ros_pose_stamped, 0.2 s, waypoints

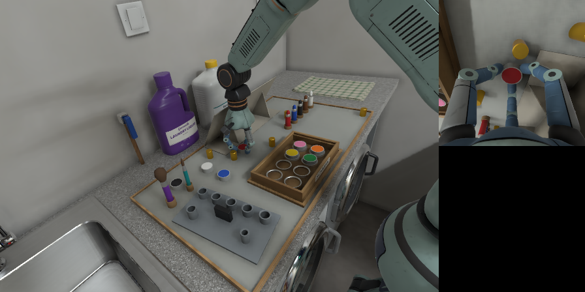R 511 -32 33, -1 0 -100, 94 -35 -1, 33, tips 0 -25 146, 21 12 146, -21 12 147. Base. Camera 96 469 475, 61 -58 -55, -75 -65 -15
pose: {position: {x: 0.5108, y: -0.0319, z: 0.0332}, orientation: {x: -0.821, y: -0.571, z: 0.004, w: 0.001}}
gripper: {position: 0.0334}
thumb: {thumb_x: 0.0000, thumb_y: -0.0253, thumb_z: 0.1464}
index: {index_x: 0.0214, index_y: 0.0122, index_z: 0.1463}
middle: {middle_x: -0.0208, middle_y: 0.0122, middle_z: 0.1467}
base: {forward: 0.0000, left: 0.0000, turn_left: 0.000}

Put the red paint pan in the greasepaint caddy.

pose: {position: {x: 0.4997, y: -0.0320, z: 0.0562}, orientation: {x: -0.821, y: -0.571, z: 0.003, w: 0.001}}
gripper: {position: 0.0184}
thumb: {thumb_x: 0.0000, thumb_y: -0.0166, thumb_z: 0.1430}
index: {index_x: 0.0107, index_y: 0.0067, index_z: 0.1417}
middle: {middle_x: -0.0094, middle_y: 0.0055, middle_z: 0.1412}
base: {forward: -0.0007, left: 0.0002, turn_left: 0.000}
